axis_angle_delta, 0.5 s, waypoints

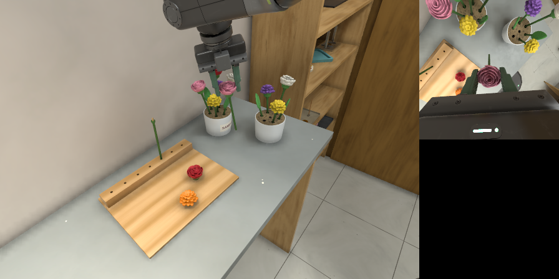R 622 213 237, 7 -18 -98, -17 -97 17, 41. Camera 73 385 541, 76 -16 -63, -26 -96 -6

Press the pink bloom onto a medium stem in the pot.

position: 2.9 -9.0 -0.3; rotation: -0.84 -0.29 0.45 5.0; gripper: 3.5
